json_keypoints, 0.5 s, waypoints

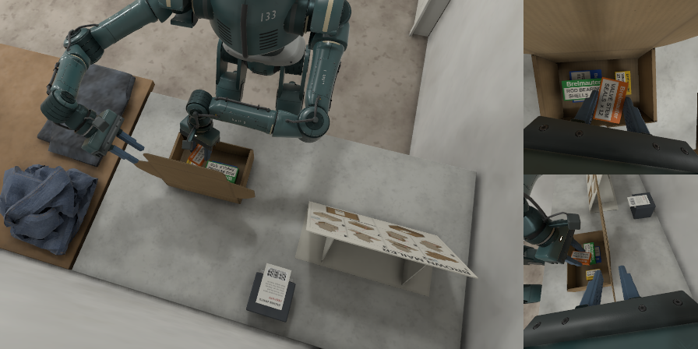R 533 -208 1084, 11 66 -74, 99 -3 13, 29. L 438 -86 934, 28 -10 -95, -32 -95 0, 44. Base. Camera 809 218 1951, -32 -9 -94, -23 97 -2
{"right": {"points": [519.6, -287.1, 1173.1, 508.6, -207.2, 1080.9, 557.2, -208.4, 1087.1]}, "left": {"points": [404.1, -74.1, 1048.5, 427.6, -116.0, 934.0, 448.1, -55.4, 933.9]}, "base": [0.0, 0.0, 0.000]}

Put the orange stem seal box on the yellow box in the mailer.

{"right": {"points": [519.0, -287.3, 1172.8, 508.2, -207.2, 1080.8, 556.8, -208.5, 1087.0]}, "left": {"points": [421.4, -129.1, 1036.6, 456.5, -161.3, 922.3, 458.7, -100.2, 922.1]}}
